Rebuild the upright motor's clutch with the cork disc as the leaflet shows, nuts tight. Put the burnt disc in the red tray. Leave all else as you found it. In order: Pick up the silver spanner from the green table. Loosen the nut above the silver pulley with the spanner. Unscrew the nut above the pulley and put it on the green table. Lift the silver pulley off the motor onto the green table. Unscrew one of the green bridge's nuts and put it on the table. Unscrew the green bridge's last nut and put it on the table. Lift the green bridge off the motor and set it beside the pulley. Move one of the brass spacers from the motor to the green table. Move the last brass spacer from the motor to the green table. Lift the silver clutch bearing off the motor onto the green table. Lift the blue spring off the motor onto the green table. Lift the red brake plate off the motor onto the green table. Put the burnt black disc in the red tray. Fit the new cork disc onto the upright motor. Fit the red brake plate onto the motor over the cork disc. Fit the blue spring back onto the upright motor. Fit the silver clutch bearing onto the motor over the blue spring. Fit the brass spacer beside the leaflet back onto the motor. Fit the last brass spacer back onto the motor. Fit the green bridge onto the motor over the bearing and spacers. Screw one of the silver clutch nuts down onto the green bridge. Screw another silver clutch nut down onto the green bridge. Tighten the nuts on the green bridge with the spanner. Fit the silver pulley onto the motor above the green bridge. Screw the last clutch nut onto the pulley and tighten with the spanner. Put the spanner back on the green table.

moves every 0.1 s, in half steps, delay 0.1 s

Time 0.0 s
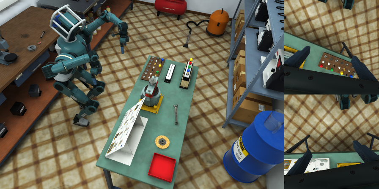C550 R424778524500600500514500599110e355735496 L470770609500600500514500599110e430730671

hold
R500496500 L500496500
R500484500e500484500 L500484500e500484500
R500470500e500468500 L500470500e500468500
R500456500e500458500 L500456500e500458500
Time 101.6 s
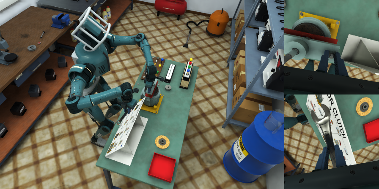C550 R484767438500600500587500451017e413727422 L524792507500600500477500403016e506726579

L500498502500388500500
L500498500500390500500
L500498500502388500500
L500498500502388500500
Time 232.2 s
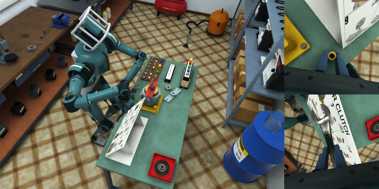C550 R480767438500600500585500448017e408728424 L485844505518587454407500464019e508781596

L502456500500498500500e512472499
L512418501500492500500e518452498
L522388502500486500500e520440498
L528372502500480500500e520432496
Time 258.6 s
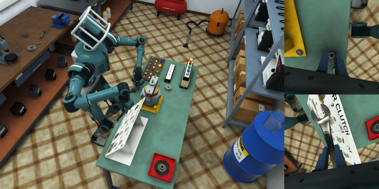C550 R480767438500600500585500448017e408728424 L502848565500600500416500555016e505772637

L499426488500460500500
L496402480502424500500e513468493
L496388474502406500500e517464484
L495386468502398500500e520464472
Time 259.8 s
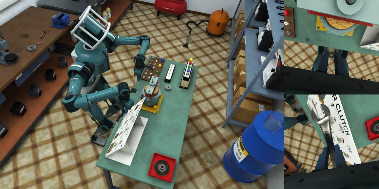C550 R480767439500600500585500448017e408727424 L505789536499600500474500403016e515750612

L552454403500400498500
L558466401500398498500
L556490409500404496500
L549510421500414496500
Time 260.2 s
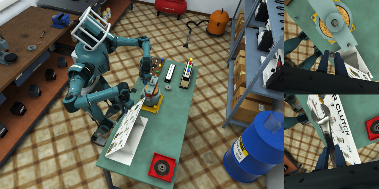C550 R480767438500600500585500448017e408728424 L515780515499600501546501411016e513739591

L537526445500436498500
L521532470500462498500
L509522489498482498500
L504508498
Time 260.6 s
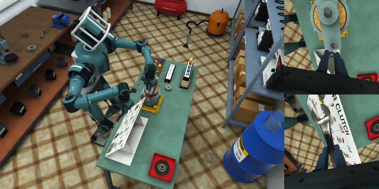C550 R480767438500600500585500448017e408728424 L522785504500600501578501437016e509740578

hold
hold
L503504506500484500500
L507506509500466500500
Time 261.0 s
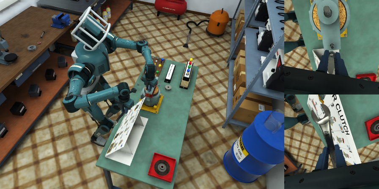C550 R480767438500600500585500448017e408728424 L522785504500600500579500439016e509740578

L509506511500460500500
L507504509502466500500
L505506508502480500500
L505508506
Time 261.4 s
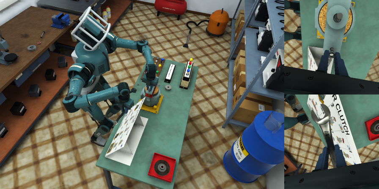C550 R480767438500600500585500448017e408728424 L524787507500600500592500462016e510741580

L502512504
L500516500
L500518500
L500516500
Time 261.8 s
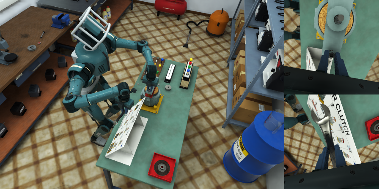C550 R480767438500600500585500448017e408728424 L524790507500600501593500463016e510742580

L500510500
hold
hold
L500502498498548500500
L500502498498596502500
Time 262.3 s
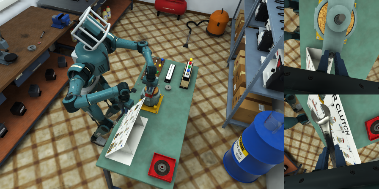C550 R480767439500600500585500448017e408728424 L524791507500600501593500463016e510743580

L500502498500616502500
L500502498500620500500
L500502498498622502500
L500502498498620502500
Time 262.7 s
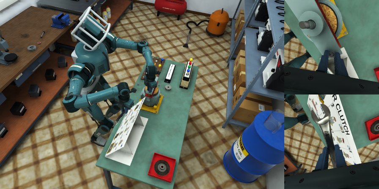C550 R480767439500600500585500448017e408728424 L524791507500600500540500408016e510743581

L500502498498620502500
L500502498500622500500
L500502498500620500500
L500502498498618502500
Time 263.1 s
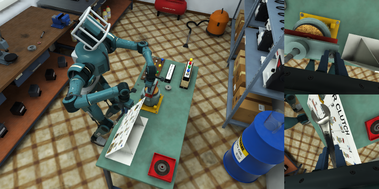C550 R480767439500600500585500448017e408728424 L524791507500600500445501416016e510744580

L500502498498618502500
L500502498500618502500
L500502498500618502500
L500502498498620502500
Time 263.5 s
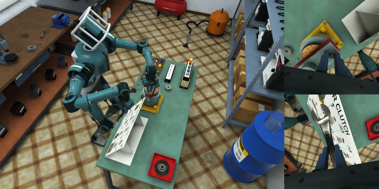C550 R480767439500600500585500448017e408728424 L524791507500600501403500477016e510744580

L500502498498622502500
L500502498498620502500
L500502498500618502500
L500502498500618502500
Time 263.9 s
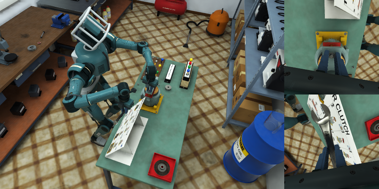C550 R480767439500600500585500448017e408728424 L524791507500600500421500561016e510745581

L500502498500618502500
L500502498498618502500
L500502498498618502500
L500502498500620502500
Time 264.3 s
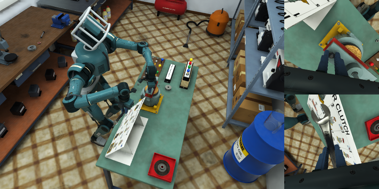C550 R480767439500600500585500448017e408728424 L524791507500600500507500600016e510745581

L500502498500618502500
L500502498500610502510
L500502498500570500500
L500502500500526500500
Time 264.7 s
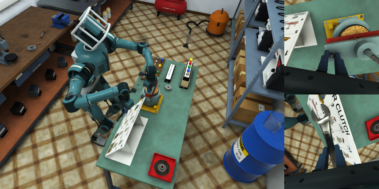C550 R480767439500600500585500448017e408728424 L524791507500600500573500569017e510745580

hold
L500498500500492500500
L500498500500450500500
L500500500500408500500
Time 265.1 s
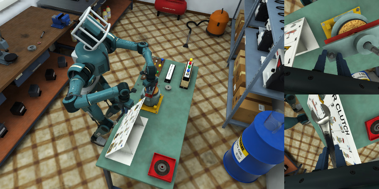C550 R480767438500600500585500448017e408728424 L524792507500600500579500561026e510745580

L500500500500386498500
L500500500500384498500
L500500500500382500500
L500500500500382500500
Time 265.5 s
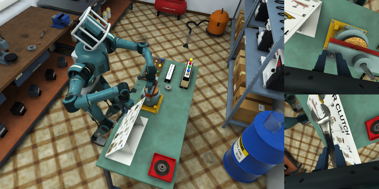C550 R480767438500600500585500448017e408728424 L524791507500600500514500599026e510745580

L500500500500382498500
L500500500500382498500
L500500500500382500500
L500500500500382500500
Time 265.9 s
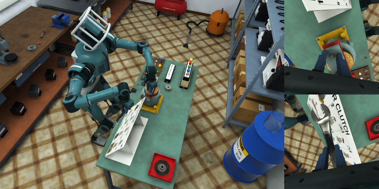C550 R480767438500600500585500448017e408728424 L524791507500600500433500575026e510745581

L500500500500382498500
L498500500500384498500
L500500500500382500500
L500500500500382500500
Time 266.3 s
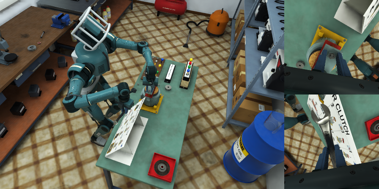C550 R480767438500600500585500448017e408728424 L524791507500600500400500498026e510744581

L500500500502382500500
L500500500502382500500
L500500500500382498500
L500500502500382498500
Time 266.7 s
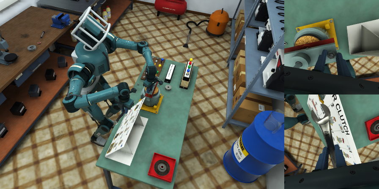C550 R480767438500600500585500448017e408728424 L524792507500600500438500422026e510744580

L500500502500382498500
L500498500500382500500
L500498498500382500500
L500500500502384500500
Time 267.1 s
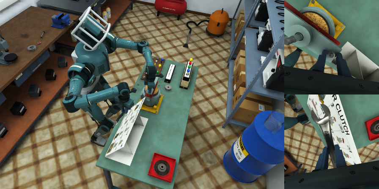C550 R480767438500600500585500448017e408728424 L524791507500600500521500402026e510743581

L500500500502382500500
L500500500500390498500
L500500500500430498500
L500500500500474500500
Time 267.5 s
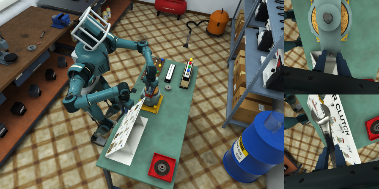C550 R480767438500600500585500448017e408728424 L524791507500600500590500457026e510743581

L500500500
hold
L500500500500500500474
hold
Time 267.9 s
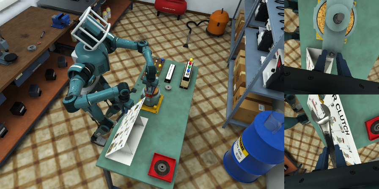C550 R480767438500600500585500448017e408728424 L524791507500600500592500461026e510743581

hold
hold
L500500500500508500500
L500500500500550500500
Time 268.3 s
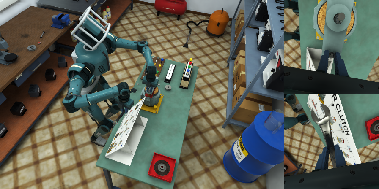C550 R480767438500600500585500448017e408728424 L524791507500600500591500459016e510743581

L500500500500592500500
L500502500500614500500
L502502500500616502500
L502502500500618502500
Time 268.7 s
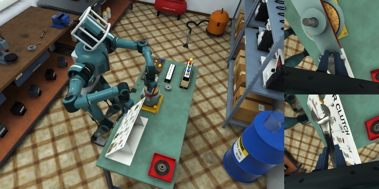C550 R480767439500600500585500448017e408728424 L524791507500600500538500408016e510743580

L502502500498620502500
L502502500498618502500
L502502500500618500500
L502502498500618500500
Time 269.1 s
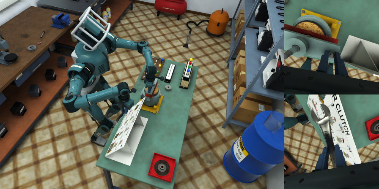C550 R480767439500600500585500448017e408728424 L524791507500600500464500407016e510744581

L502502498498618502500
L502502498498618502500
L502502498498618500500
L500500498498620500500
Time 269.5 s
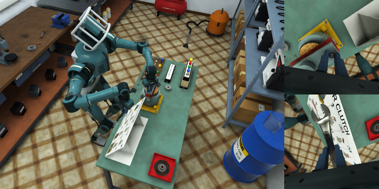C550 R480767439500600500585500448017e408728424 L524792507500600500405500468016e510744581

L500500498498618502500
L500500498500618502500
L500500498500618502500
L500500498498618502500
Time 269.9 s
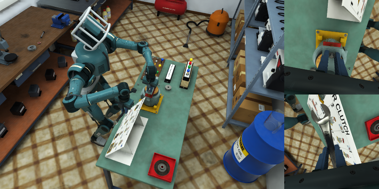C550 R480767439500600500585500448017e408728424 L524792507500600501414500552016e510744581

L500500498498620502500
L498500498500620502500
L498500498500620502500
L498500498500618502500
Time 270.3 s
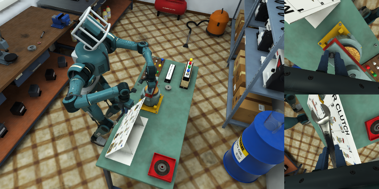C550 R480767439500600500585500448017e408728424 L524792507501600500485500599016e510745581

L498500498500618502500
L498500500500618502500
L498500500500610502510
L498500500500570502500
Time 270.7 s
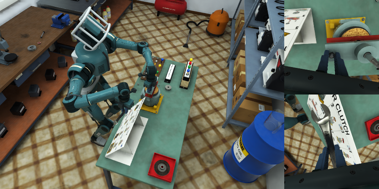C550 R480767438500600500585500448017e408728424 L524792507501600500566500575016e510745581

hold
hold
L502500500500492500500
L500500500500452500500
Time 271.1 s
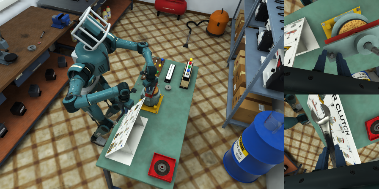C550 R480767438500600500585500448017e408728424 L524792507500600500580500560026e510745581

L500500500500408500500
L500500500500386498500
L500500500500382498500
L500500500500382500500
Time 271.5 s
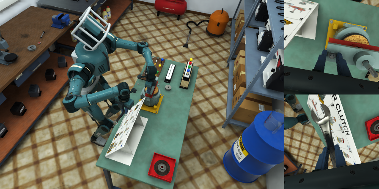C550 R480767438500600500585500448017e408728424 L524792507500600500525500597026e510745581

L500500502500382500500
L500500500502384500500
L500500500500382500500
L500500500500382498500
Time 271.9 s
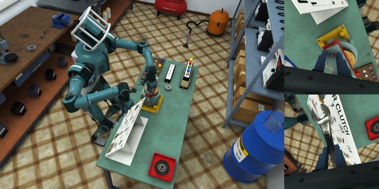C550 R480767438500600500585500448017e408728424 L524792507500600500434500575026e510745580

L500500502500382498500
L500500500500384500500
L500500500500382500500
L500500500502382500500
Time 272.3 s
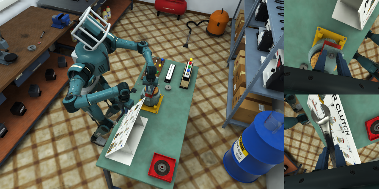C550 R480767438500600500585500448017e408728424 L524792507500600500400500508026e510744581

L500500500502384498500
L500500500500382498500
L500500500500380498500
L500500500500382500500
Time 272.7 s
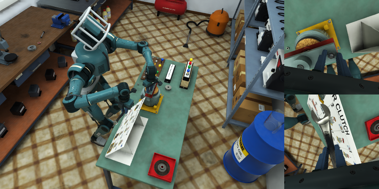C550 R480767438500600500585500448017e408728424 L524792507500600500430500429026e510744581

L500500500500384500500
L500500500500384498500
L500500500500382498500
L500500500500380500500
